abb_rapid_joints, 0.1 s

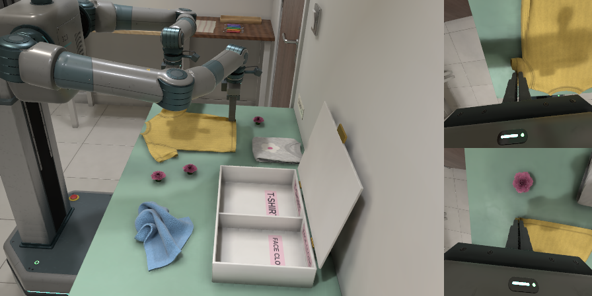R joints 81 3 -84 70 -98 85 -114, 665 100 27, 0 14 -99, 0 -99 -14, 2. L joints 80 36 -84 132 85 -101 96, 437 154 57, 0 9 -100, 1 -100 -9, 4. Torso joints 612. Base. Camera 659 -1222 723, -2 84 -54, 100 4 4
T_ROB_R: MoveAbsJ [80.5,3.2,-83.7,69.9,-97.7,84.8,-114.4], vmax, fine, tool0;
T_ROB_R: g_MoveTo 2.4;
T_ROB_L: MoveAbsJ [80.3,36.0,-84.1,131.8,84.6,-100.7,95.5], vmax, fine, tool0;
T_ROB_L: g_MoveTo 4.4;
Set_torso [612.1];
Set_base [0.0,0.0,0.0];

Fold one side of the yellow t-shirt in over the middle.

T_ROB_R: MoveAbsJ [79.8,6.6,-81.5,73.1,-96.5,82.8,-115.2], vmax, fine, tool0;
T_ROB_R: g_MoveTo 3.9;
T_ROB_L: MoveAbsJ [86.4,30.9,-88.0,129.6,89.4,-100.2,99.2], vmax, fine, tool0;
T_ROB_L: g_MoveTo 6.3;
